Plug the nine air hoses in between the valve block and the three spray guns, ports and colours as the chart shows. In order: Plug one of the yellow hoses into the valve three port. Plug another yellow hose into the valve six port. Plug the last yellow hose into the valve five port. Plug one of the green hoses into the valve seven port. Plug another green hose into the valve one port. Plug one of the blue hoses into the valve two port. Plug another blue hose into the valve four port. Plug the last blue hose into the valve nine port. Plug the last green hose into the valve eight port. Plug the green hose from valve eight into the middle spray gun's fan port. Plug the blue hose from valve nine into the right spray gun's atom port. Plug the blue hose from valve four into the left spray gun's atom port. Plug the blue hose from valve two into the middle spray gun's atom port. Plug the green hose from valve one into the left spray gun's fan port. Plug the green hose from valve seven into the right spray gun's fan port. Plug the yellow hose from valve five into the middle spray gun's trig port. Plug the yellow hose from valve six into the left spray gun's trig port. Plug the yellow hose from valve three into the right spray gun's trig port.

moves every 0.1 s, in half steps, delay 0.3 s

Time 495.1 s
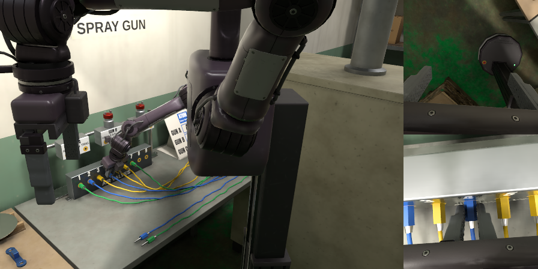C523 R401695582462587532566501575017e495597574 L452561353500600500493500600110e528496358

hold
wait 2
R504496498500500500512
hold
hold
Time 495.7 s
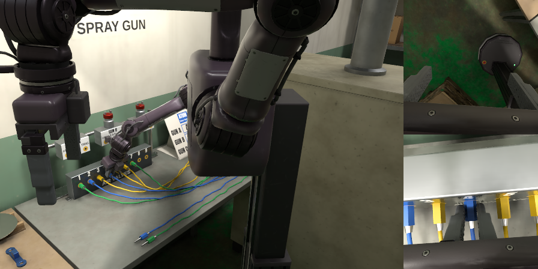C523 R401695582462587532566501576017e495597574 L452561353500600500493500600110e529496358

hold
R504496498
R510490492
R520478484
R532464472
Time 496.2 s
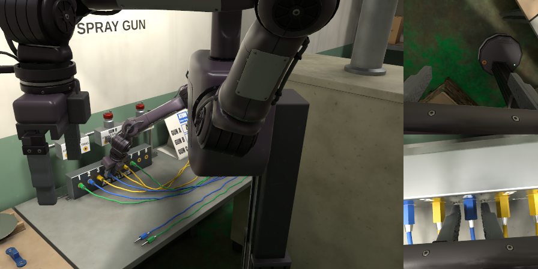C523 R401694581462587532565501576029e495597574 L452561352500600500493500600110e529496358

R542454464502496500500
R548458452502486500500
R549472442500474500500
R545488438500468500500
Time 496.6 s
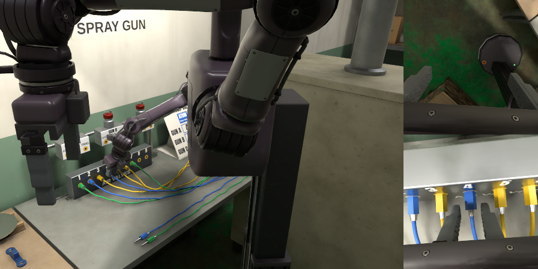C523 R405690578462587532566501576029e498593576 L452561353500600500493500600110e528496358

R541498440500464500500
R539502442498464500500
R539504444500464500500
R539502442500464500500
